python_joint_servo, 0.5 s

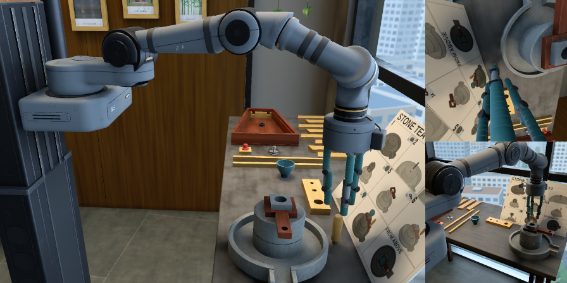R joints 8 10 72 43 -20 74 23, 714 -174 113, 4 0 -100, -88 -48 -3, 44. Torso joints 823. Base. Camera 480 -914 545, -7 93 -37, 100 7 0
arm.servo_j([0.132, 0.171, 1.258, 0.747, -0.355, 1.296, 0.403])
arm.gripper.move(0.044)
torso.move(0.823)
base.move(0.000, 0.000, 0.000)

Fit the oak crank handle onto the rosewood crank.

arm.servo_j([0.156, 0.133, 1.399, 0.626, -0.358, 1.288, 0.423])
